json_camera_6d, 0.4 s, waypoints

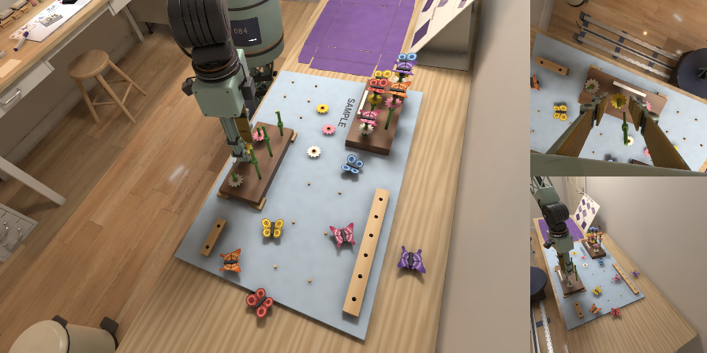R -55 -83 767, 15 53 83, 16 -85 51, 52. Base. Camera 1531, -15 -53 -83
{"arm": {"position": [-0.055, -0.083, 0.767], "rotation": [-0.976, -0.053, 0.212, 0.157, -0.846, 0.510], "gripper": 0.052}, "base": [0.000, 0.000, 0.000]}

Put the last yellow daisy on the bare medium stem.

{"arm": {"position": [-0.053, -0.119, 0.729], "rotation": [-0.977, -0.042, 0.208, 0.146, -0.844, 0.515], "gripper": 0.052}, "base": [0.000, 0.000, 0.000]}
